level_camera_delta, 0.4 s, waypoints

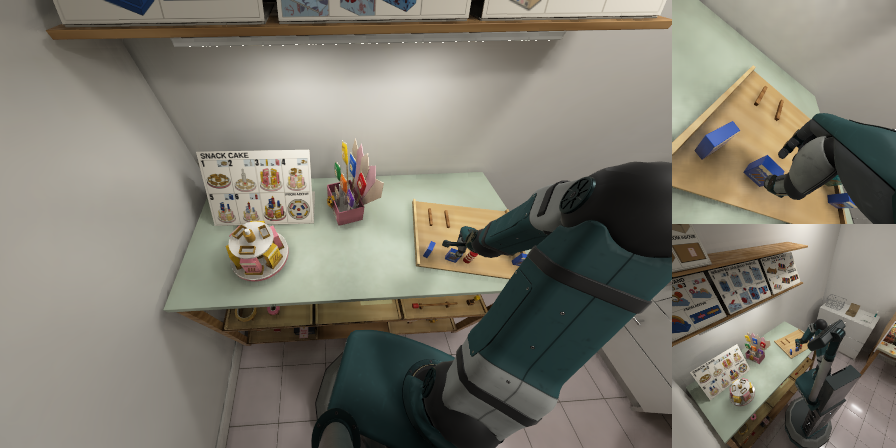R 433 690 400, 7 100 -4, 41 1 91, 18, tips 15 23 124, 15 68 125, 6 43 73. Base. Head 19 54. Camera 774, 0 80 59, 100 0 0

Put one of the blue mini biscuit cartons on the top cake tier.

R501520500501501500499t500501500i500502500m500500501 B500500500
